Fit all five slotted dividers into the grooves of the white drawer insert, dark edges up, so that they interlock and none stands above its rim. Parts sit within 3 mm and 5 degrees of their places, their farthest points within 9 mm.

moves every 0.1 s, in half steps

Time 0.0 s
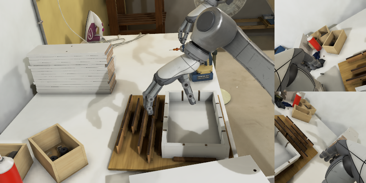C531 R556604523500600500401500486104t509490633i525612635m507613635r489613631e642554587 L514604402500600500599500514103t509510633i525388635m506387635r489387631e587587335

R497500495 L500500497
B503496500
B510485500
B519472500
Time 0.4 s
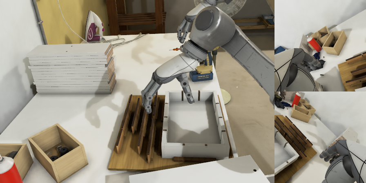C531 R554603525500600500401500486104t509490633i525612635m507613635r489613631e640555590 L512604404499600500599501514103t509510633i525388635m506387635r489387631e585587337

B526463501
B527462501
B522468501
B512481500
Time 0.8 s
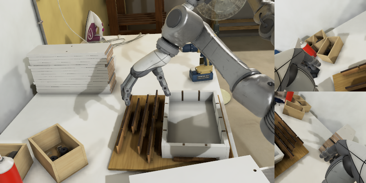C531 R539606539501600499401501486104t509490633i525612635m507613635r489613631e628555602 L498605419501600499599499514103t509510633i525388635m506387635r489387631e573586351

hold
hold
hold
hold
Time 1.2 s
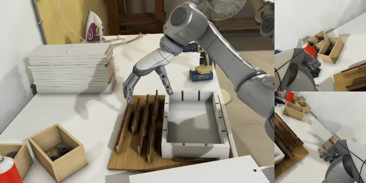C531 R541604537500600500401500486104t509490633i525612635m507613635r489613631e628554603 L500604416500600500599500514103t509510633i525388635m506387635r489387631e573586351

hold
hold
hold
hold
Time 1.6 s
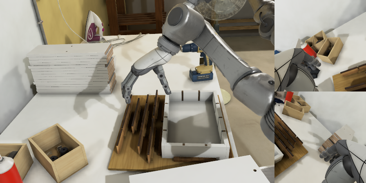C531 R540604539500600499401500486104t509490633i525612635m507613635r489613631e627554604 L499604418500600500599500514103t509510633i525388635m506387635r489387631e572586352

hold
hold
L502500507t500498501i500502501m500502500r500502500
L505504517500502500500t501495501i500505501m500506500r500506500
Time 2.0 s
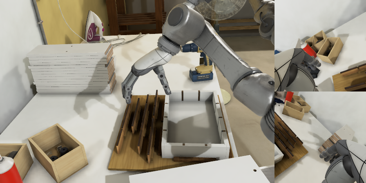C531 R540604538500600500401500486104t509490633i525612635m507613635r489613631e627554604 L499605419500600500599500514103t509508633i525390636m506389635r489388631e572586352

L508512535500504500500t501492500i500508500m500509500r500509500
L510520552500506500500t502491500i500508499m500510500r500510500
L511532573500510500500t502490500m500510500r500510500
L511542588502510501500t502490500i500506499m500510500r500510500
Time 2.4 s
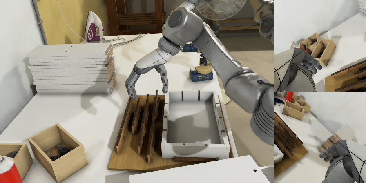C531 R540604538500600500401500486104t509490633i525612635m507613635r489613631e627554604 L501610431500600500600500509079t511496634i525400635m506402635r489401631e568589358

L512552600502512501500t502490500i500507500m500510500r500510500
L515554602500512500500t502490500i500510500m500511500r500510500
L515554602500512500500t502489500i500510500m500511500r500510500e475522567
L514554604502512501500t502490500i500511500m500511500r500511500
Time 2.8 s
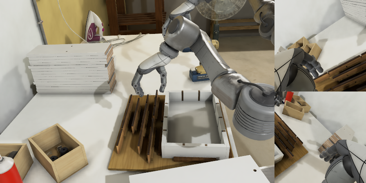C531 R540604539500600500401500486104t509490633i525612635m507613635r489613631e627554604 L503621452500600499600500501052t513483634i525412635m506416635r489415631e563594371

L514554604502512501500t502491500i500510500m500510500r500511500
L515556602502512501500t501491500i500510500m500510500r500511500
L514556601502512504500t501491500i500510500m500511500r500510500
L515556597502512504500t501491500i500511500m500511500r500510500
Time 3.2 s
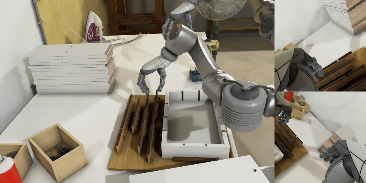C531 R540604539500600500401500486104t509490633i525612635m507613635r489613631e627554604 L505633473499600500600501492028t515472634i525426635m506430636r489429631e559600386

L514554585501510506500t501491500i500511500m500505500r500505500
L512554568502508507500t501492500i500505500m500505500r500505500e498530550
L510554549504506508500t500498500i500505500r500504500e502530530
L507552529504504508500t500497500
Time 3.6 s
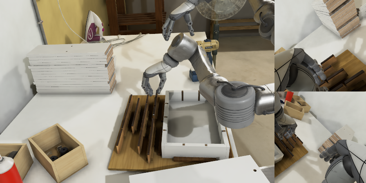C531 R540604539500600500401500486104t509490633i525612635m507613635r489613631e627554604 L506644487495600501599505487013t516464634i525435636m506436636r489436631e558606396

L506544512502502507500t500493498i500505499m500502499
L505534504501502506500t500500501i500501500m500501500
L503522500t500499500i500501500m500501500
L503512497500500503500t500491497i499506498m500503499
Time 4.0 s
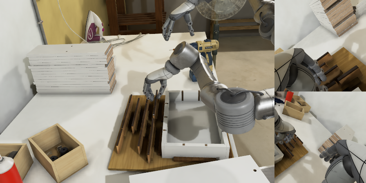C531 R540604539500600500401500486104t509490633i525612635m507613635r489613631e627554604 L507651488492600501599508486009t516462634i525437635m506437635r489436631e559612397

L503504497t500500501i500499500m500499500
Lt499503501i500498501
L501498498
hold
L501498498
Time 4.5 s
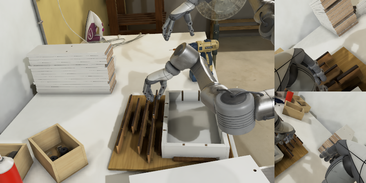C531 R540604539500600500401500486104t509490633i525612635m507613635r489613631e627554604 L507652488491600501599509486009t516462634i524437636m506437635r489436631e559612397

L501504498
L503510497
L503522497
L504528498
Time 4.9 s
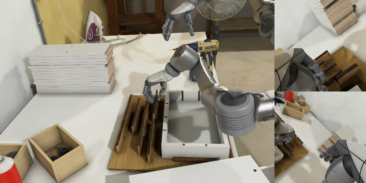C531 R540604539500600500401500486104t509490633i525612635m507613635r489613631e627554604 L507654488491600501599509486009t516462634i524437636m506436635r489436631e560614397

L503528500
L503518500t500498500i500503500m500502500r500502500
Lt501495500i500506500m500505500r500505500
Lt501495500i500506500m500505500r500505500
